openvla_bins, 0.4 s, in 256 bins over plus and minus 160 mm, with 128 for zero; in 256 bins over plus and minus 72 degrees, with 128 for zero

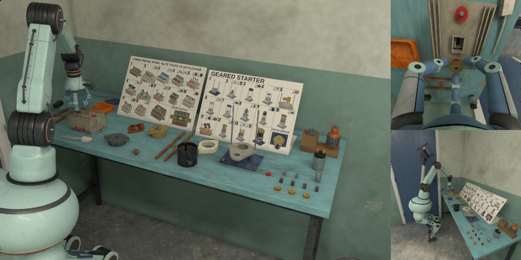R -535 -105 1753, -1 90 43, -77 27 -58, 36, tips 0 -26 147, 22 13 147, -22 13 147. Base. Camera 783, 1 -90 -44

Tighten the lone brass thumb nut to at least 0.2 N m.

128 130 129 129 78 104 15 128 133 128 123 125 128 133 125 128 128 128 128
